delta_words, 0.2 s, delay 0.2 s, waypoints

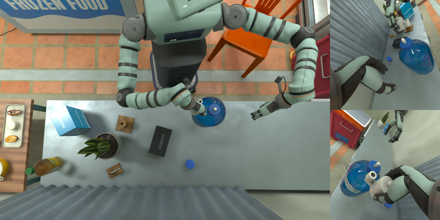R 136 903 114, -1 100 1, 89 1 -46, 40, tips 13 13 104, 18 66 105, 2 66 105. L 411 880 101, 0 100 0, 76 0 65, 40, tips 13 -13 105, 18 -66 106, 4 -66 105. Base. Camera 1941, -1 99 12, 100 1 0

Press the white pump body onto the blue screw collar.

R right 87 up 15 away 5 ccw 7 close 15t504539485i499474493m502484496 L right 0 open 1t500500500m499501500 B500500500
